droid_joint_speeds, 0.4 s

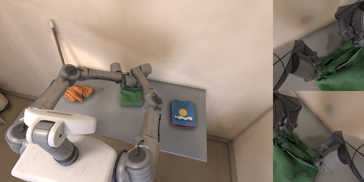R joints 67 16 -54 41 63 -66 18, 797 -88 46, -36 0 -93, 89 30 -35, 0, tips 19 51 131, 25 66 135, 6 60 134, -11 58 131. L joints 84 22 -105 62 86 -47 74, 769 33 47, -33 -16 -93, -93 -11 35, 0, tips 19 -50 132, 26 -63 137, 7 -60 136, -11 -59 129. Torso joints 819. Base. Camera -61 -253 1104, 60 13 -79, 22 -97 1

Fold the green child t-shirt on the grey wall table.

[-0.01, 0.01, 0.00, 0.02, -0.01, 0.02, 0.01, 1.00, -0.004, -0.026, 0.016, 0.002, 0.013, 0.007, 0.000, 0.007, 0.005, 0.000, 0.000, 0.000, 0.00, 0.01, -0.01, 0.02, -0.05, 0.03, 0.06, 1.00, -0.007, 0.048, 0.026, 0.006, -0.030, 0.016, -0.001, -0.015, 0.007, 0.000, -0.004, 0.004, 0.000, 0.000, 0.000, 0.000]
